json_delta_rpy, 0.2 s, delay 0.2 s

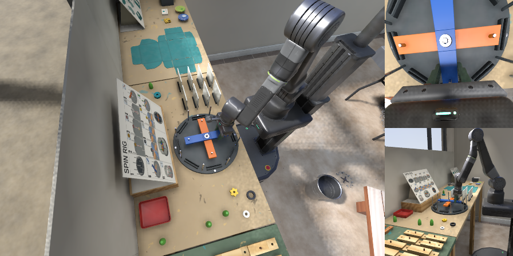R 414 50 72, 13 -1 -99, -9 -100 0, 39. Base. Camera 692 405 917, -17 -45 -88, -95 31 2

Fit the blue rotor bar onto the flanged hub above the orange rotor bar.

{"arm": {"position": {"x": -0.1, "y": -0.2, "z": -4.4}, "grip": 0.25}}
